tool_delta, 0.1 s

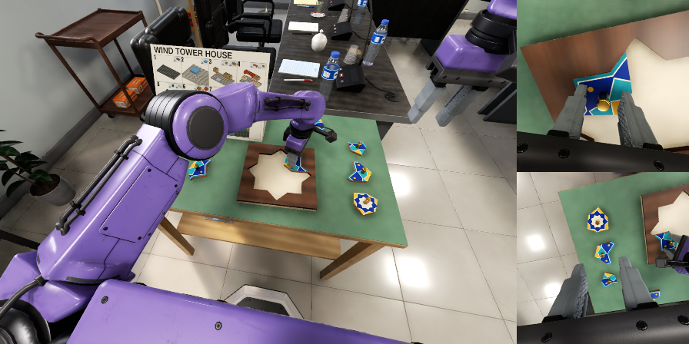R 318 243 307, 0 100 0, -98 0 17, 40. L 123 533 443, 0 100 0, -49 0 -87, 40. Base. Camera 573, 0 81 59, 100 0 0

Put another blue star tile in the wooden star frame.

R500500500 L500500493
